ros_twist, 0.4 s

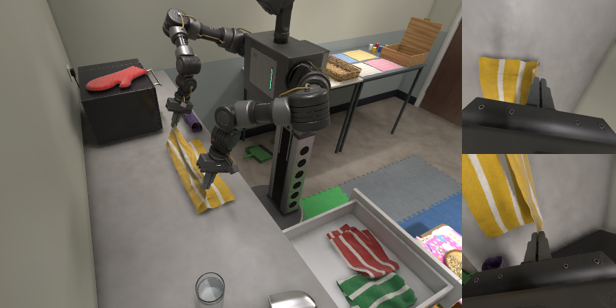R 543 -89 1044, 38 -1 -92, 92 -1 38, 2. L 556 349 1044, 38 0 -93, 93 -1 38, 2. Camera 780 1005 1739, -34 -70 -63, -90 44 0

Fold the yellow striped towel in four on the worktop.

right_twist: {linear: {x: -0.064, y: 0.000, z: -0.041}, angular: {x: 0.01, y: -0.10, z: 0.00}}
right_gripper: {position: 0.000}
left_twist: {linear: {x: -0.064, y: 0.001, z: -0.041}, angular: {x: -0.01, y: -0.10, z: 0.00}}
left_gripper: {position: 0.002}
